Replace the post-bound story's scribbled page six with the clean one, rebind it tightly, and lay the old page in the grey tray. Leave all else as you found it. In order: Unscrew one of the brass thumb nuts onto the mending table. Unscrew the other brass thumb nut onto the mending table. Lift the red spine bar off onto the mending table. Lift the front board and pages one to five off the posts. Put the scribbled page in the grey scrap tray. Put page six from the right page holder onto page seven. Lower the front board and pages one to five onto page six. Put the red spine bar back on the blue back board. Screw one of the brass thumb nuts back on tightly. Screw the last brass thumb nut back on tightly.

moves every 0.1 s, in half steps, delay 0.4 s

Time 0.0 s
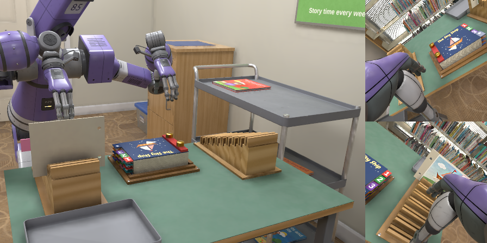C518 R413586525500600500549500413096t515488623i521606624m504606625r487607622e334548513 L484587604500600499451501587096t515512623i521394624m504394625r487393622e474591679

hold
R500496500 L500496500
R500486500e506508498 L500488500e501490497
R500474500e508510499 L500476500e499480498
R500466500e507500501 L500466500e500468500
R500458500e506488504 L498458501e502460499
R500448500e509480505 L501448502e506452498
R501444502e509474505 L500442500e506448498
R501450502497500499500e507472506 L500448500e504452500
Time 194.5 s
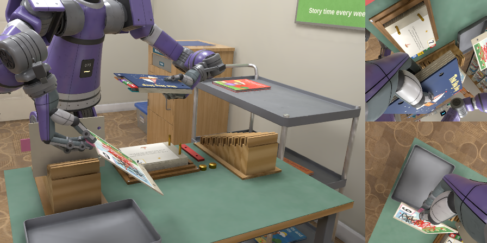C518 R451573434580553528450585483000t516540624i519552626m504553624r488547620e379548483 L489565554423472443523404517012t516466624i521438625m505438625r487441621e506561657

R516522502494500513500
hold
hold
Lm500507498
Lm500507498r500505498
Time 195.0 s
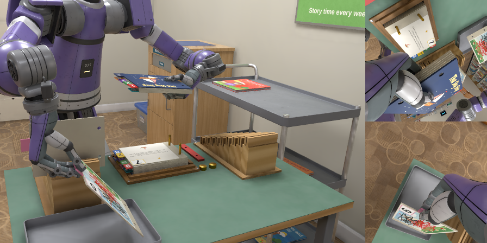C518 R449583423568569523434572478000t515540625i520552626m504553624r488548620e391541480 L489565554423472443523404517012t516465624i521438625m505438625r488440622e506561657

Lm500507497
hold
R503502507500502500500t501519492i500489495m501495498r499501501
R507506519t501517494i500490496
R510516520t501516494m501496498
R506528510t500515495i500491497m500497499
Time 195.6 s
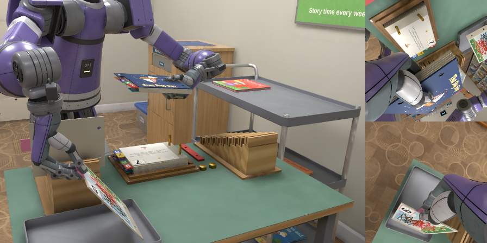C518 R450584423567571523433571477000t515540625i520552626m504553624r488548620e392541481 L489565554423472443523404517012t516466624i521438625m504439625r487440621e506561657

R499536503t500514495
R493536499
R486534497
R479532496499502503500t501513495
R476532494
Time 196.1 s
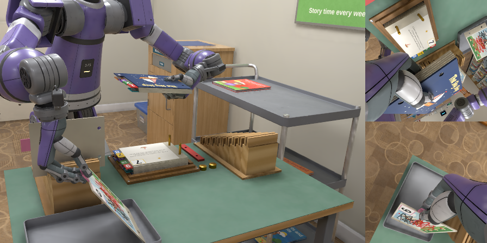C518 R451589426567571522433570478000t515539625i520552626m504554625r487549621e391545482 L489565554423472443523404517012t516466624i521438625m504439624r487441621e506561657

R474532495499500503500
R474532495500500504500t501512496
R474532495498500505500
R478528494
R481522495499500503500
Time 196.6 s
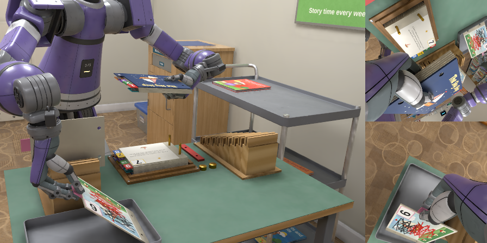C518 R447598425566572521432570478000t515540624i520552626m504554625r487549621e389548483 L489565554423472443523404517012t516466624i521438625m504439624r487441621e506561657

R488514498
hold
hold
R500500500
hold
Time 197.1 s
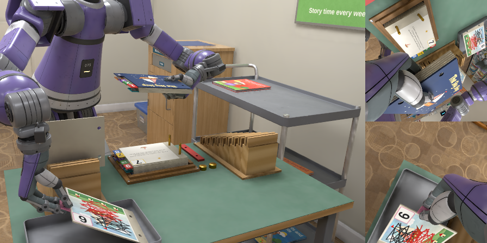C518 R441605424564574521430567477000t515540624i520553626m504554625r487549621e387550484 L489565554423472443523404517012t516466624i521438625m504439624r487441621e506561657

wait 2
R499506498499500503500t500506498i500495498m500498499
R497512499t501500500i500499500m500499500
R497516497498500505500t500499500i500501500m500501500r500501500
R495520498497500508500t500498500i500501500m500502500r500502500
R495524498497500510500t500498500i500502500m500503500r500503500
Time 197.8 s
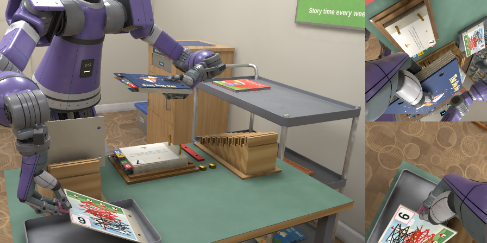C518 R441606424564574520429567477000t515539624i520553626m504554625r487549621e386550484 L489565554423472443523404517012t516466624i521438625m504439624r487441621e506561657

R495532498496500512500t500499500i500507501m500503500r500504500
R499534498495500515500t500494499i500512499m500508500r500510500
R499538498494500517500t500489499i500517497m500511500r500515501
R499538498494500517500t500490499i501515496m500508500r500514501
R497536497493500516500t500496500i501506499
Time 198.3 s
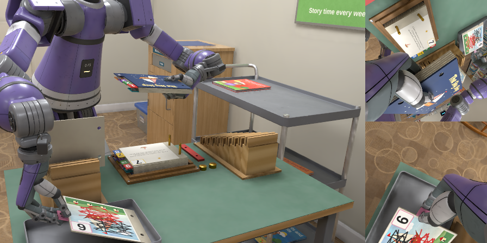C518 R439611423559578519425562476006t515534625i520554627m504557625r487551621e389551484 L489565554423472443523404517012t516466624i521438625m504439624r487441621e506561657

R492524497496500512500i501499501
R484514493497500508500i500496501 Lr501504499
R479504491
R477496492
R479480491 Lr500505498
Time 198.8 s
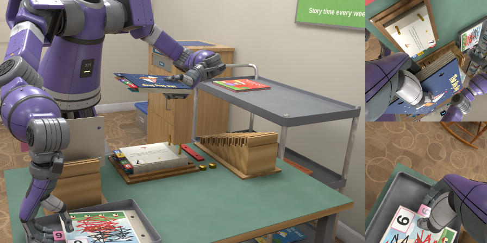C518 R438621422547587515417549473029t515525624i521571625m504567625r487567622e397552485 L489565554423472443523404517012t516466624i521438625m504439624r487441621e506561657

R479464491
R480446493501500497500
R483438496503500497500e461480488 Lr501505498
R487442494502500495500
R490454496
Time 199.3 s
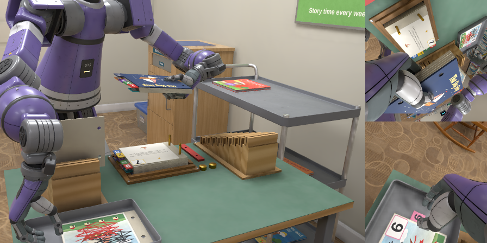C518 R433620420545588514416547472026t515526624i521568625m504567625r487568622e395551485 L489565554423472443523404517012t516465624i521438625m504438624r488440622e506561657

R496474500 Lr500504498
R499492498502500499500
R500500500
hold
Lr501504499
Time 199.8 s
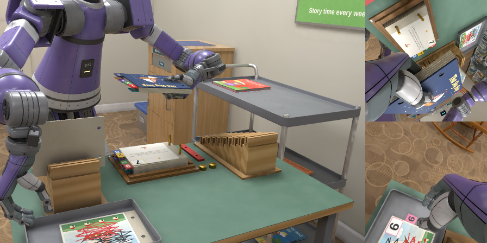C518 R429607419547587515417550473026t515526624i521568625m504567625r487568622e386547482 L489565554423472443523404517012t516466624i521438625m504438624r488440622e506561657

hold
hold
hold
hold
hold
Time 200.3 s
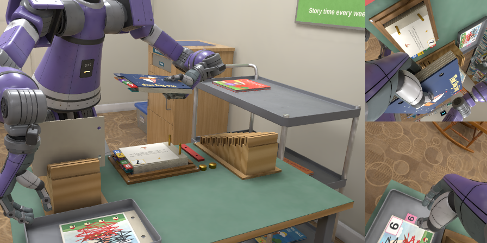C518 R429605419548587516418550473026t515526624i521568625m504567625r487568622e386547482 L489565554423472443523404517012t516465624i521438625m504438624r488440621e506561657

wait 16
Lt500472487
hold
hold
hold
hold
hold
R500474500t500502500i500498500m500498500r500498500 Lt500473488m500508497
R499444503t501507498i500497499m500498499
R496422506500500496500t500502500i500499500m500499500
R494412511503498492500t501507499i500497500m500498500
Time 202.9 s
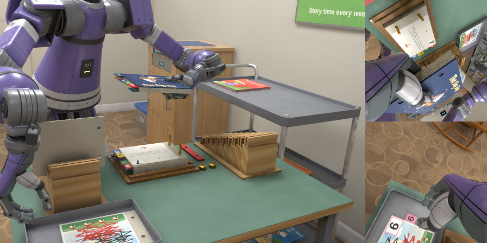C518 R429605419548587516418550473026t515526624i521568625m504567625r487568622e386547482 L489565554423472443523404517012t516465624i521438625m504438625r488440622e506561657

R488410518508494482500t501513497i500493499m500496499
R484410524511492470500t499500500i501500500m500499500
R478414531515490462500t499494501m500502500e432480503
R479420532516490459500i500504501
R481434527514490464500t500495501e448482506
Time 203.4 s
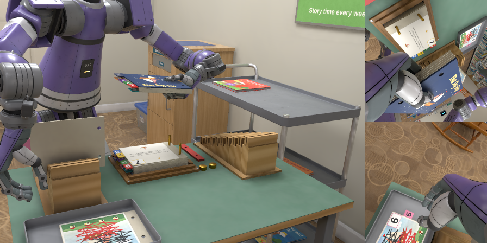C518 R428591420550585516419552473020t515530624i521565625m504565625r487566622e382543481 L489565554423472443523404517012t516465624i521438625m504438624r488440622e506561657

R487450520510492472500e458482504
R494470511507496484500e475486503 Lr500504499
R498490505504498494500
hold
hold
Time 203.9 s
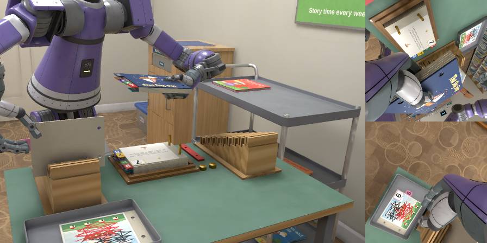C518 R424568428571564530441577475021t515529624i521565625m504566625r487566622e366539481 L489565554423472443523404517012t516465624i521438625m504438624r488440622e506561657

Lr500505498
hold
hold
Lr501504499
B500501499
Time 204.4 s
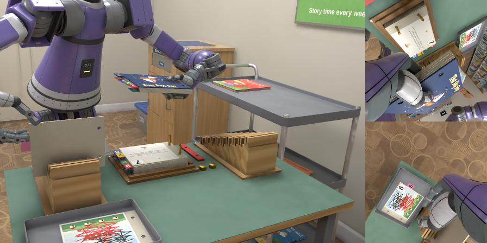C518 R424564430575557533448582476022t515529624i521565625m504566625r487566622e363537482 L489565554423472443523404517012t516465624i521438625m504438624r488440622e506561657

B500503499
B500504499
B500505498
R500500500 B500506497
B501506497
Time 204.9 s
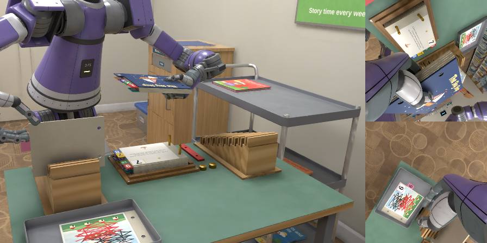C518 R424564430575557533448582477022t515529624i521565625m504566625r487566622e363537482 L489565554423472443523404517012t516465624i521438625m504438624r488440622e506561657

B501507497
B501508497
B500509497
Lr500505498 B500510496
B500510496
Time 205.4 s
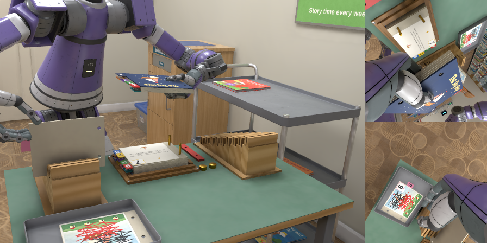C518 R424564431575557532448582477022t515529624i521565625m504566625r487566622e364537484 L491565555422472444523404517012t516465624i521438625m504438624r488440622e508561658

B501510496
B501510496
B501511495
B500511495
B500511496
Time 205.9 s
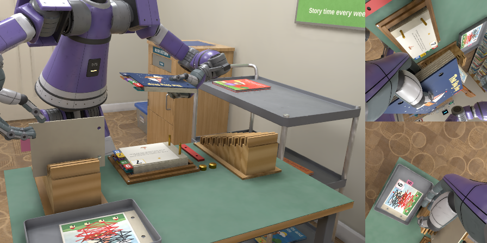C518 R425564435576557531447582478022t515529624i521565625m504566625r487566622e366537488 L493565558422472445523404517012t516465624i521438625m504438624r488440622e513561660

B501511496
B501510496
B500509496
B500509496
B501509496
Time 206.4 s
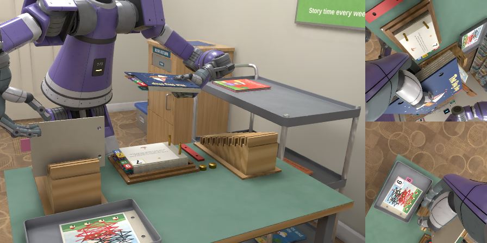C518 R427564438576557530447582478022t515529624i521565625m504566625r487566622e368537493 L497565560421472446523404516012t516465624i521438625m504438624r488440622e518561663

B501508497
B500507497
B500506497
B500505498
B500504499
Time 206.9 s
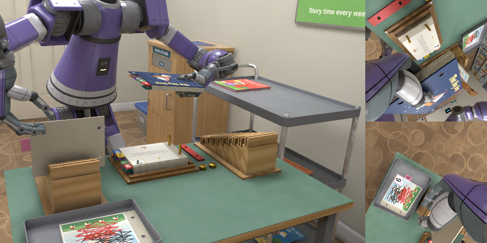C518 R428564442577557529447582479022t515529624i521565625m504566625r487566622e371537497 L500565563420472447523404516012t516465624i521438625m504438624r488440622e522561664

B500503499
Lr500504499
hold
B500501499
Lr501505498 B500503499
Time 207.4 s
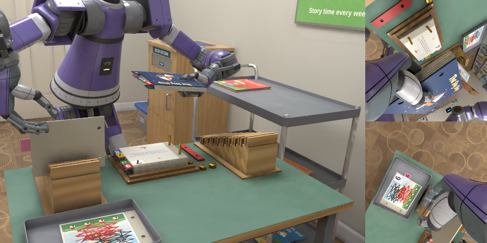C518 R429564444577557528446582480022t515529624i521565625m504566625r487566622e372537499 L502565564419472448524404516012t516465624i521438625m504438624r488440622e525561666

B501504498
B501506498
B500507497
Lt499473488r500504499 B500508497
B500509496
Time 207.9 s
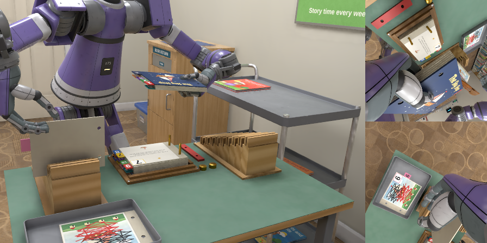C518 R429564444577557528446582480022t515529624i521565625m504566625r487566622e372537500 L502565564419472448524404516012t516465624i521438625m504438624r487440622e526561666

B501510496
Lr501505498 B501510496
B501510496
B500510496
B500510496
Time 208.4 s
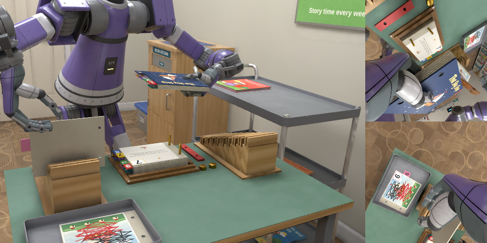C518 R430564447577557527446582481022t515529624i521565625m504566625r487566622e374537503 L505565566419472449524404515012t515465624i521438625m504438624r487440622e529561667

B500509496
B501507497
B501505498
B500504498
B500503499
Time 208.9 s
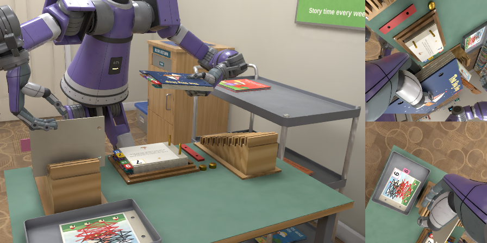C518 R432564450578557526446582481022t515529624i521565625m504566625r487566622e376537508 L508565568418472450524404515012t515465624i521438625m504438625r488440622e534561669

hold
hold
hold
hold
hold
